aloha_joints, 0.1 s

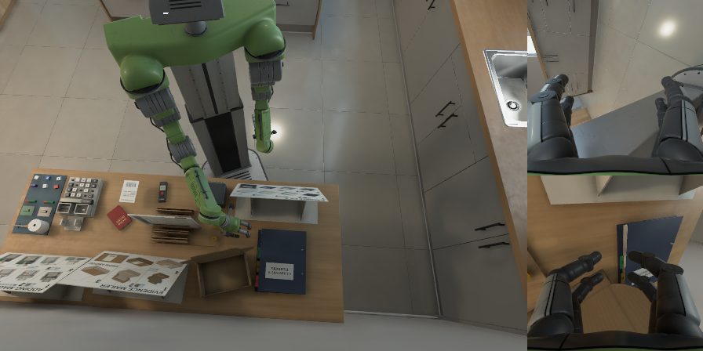R joints -6 -19 48 67 48 -92 -33, 513 -62 897, 28 38 -88, 36 81 47, 37, tips 18 -26 147, 18 26 146, -18 26 147, -18 -27 147. L joints -13 -32 3 68 41 -115 -136, -102 225 698, -81 13 -57, 57 -2 -82, 126, tips 19 74 147, 18 -74 146, -18 -74 147, -18 74 147. Torso joints 824. Base. Camera 762 -50 2199, -34 12 -93, 34 94 0
[-0.229, -0.566, 0.055, 1.184, 0.720, -1.999, -2.368, 1.00, 0.019, 0.074, 0.147, 0.018, -0.074, 0.146, -0.018, -0.074, 0.147, -0.018, 0.074, 0.147, -0.106, -0.339, 0.846, 1.169, 0.846, -1.604, -0.569, 0.29, 0.018, -0.026, 0.147, 0.018, 0.026, 0.146, -0.018, 0.026, 0.147, -0.018, -0.027, 0.147, 0.824, 0.000, 0.000, 0.000]

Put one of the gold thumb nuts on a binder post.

[-0.229, -0.566, 0.055, 1.183, 0.721, -1.999, -2.368, 1.00, 0.019, 0.074, 0.147, 0.018, -0.074, 0.146, -0.018, -0.074, 0.147, -0.018, 0.074, 0.147, -0.116, -0.305, 0.888, 1.123, 0.828, -1.776, -0.556, 0.29, 0.018, -0.026, 0.147, 0.018, 0.026, 0.146, -0.018, 0.026, 0.147, -0.018, -0.027, 0.147, 0.824, 0.000, 0.000, 0.000]
